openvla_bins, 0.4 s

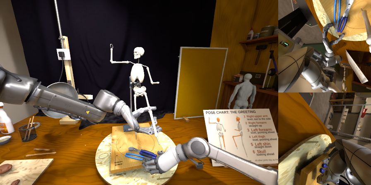R 72 337 558, -45 32 84, -76 36 -54, 78, tips 11 3 133, 25 99 135, -4 97 134, -15 92 132. L 70 118 487, 98 -9 16, -15 -90 41, 47, tips 11 -3 134, 25 -83 136, 5 -48 124, -4 -94 134. Base. Head 0 15. Camera 542, 0 -97 -26

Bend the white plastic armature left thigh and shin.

128 128 128 128 128 128 165 128 128 128 128 128 128 128 128 129 128 128 128 128 123 124 118 130 127 77 128 128 128 128 128 128 128 130 129 128 128 128 128 128 128 128 128
